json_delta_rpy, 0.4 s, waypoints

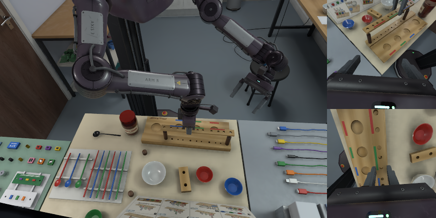R 400 -229 128, 0 0 -100, 44 -90 0, 27. L 542 -8 157, -24 -66 -71, -94 34 0, 110. Base. Camera 623 -640 831, -41 49 -77, 82 57 -9

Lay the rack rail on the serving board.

{"right": {"position": {"x": 0.0, "y": -1.2, "z": -8.7}, "rotation": {"roll": 0.0, "pitch": 0.2, "yaw": 0.3}, "grip": 0.14}, "left": {"position": {"x": -0.1, "y": -0.1, "z": 0.1}}, "base": {"forward": 0.2, "left": -0.2, "turn_left": 0.0}}
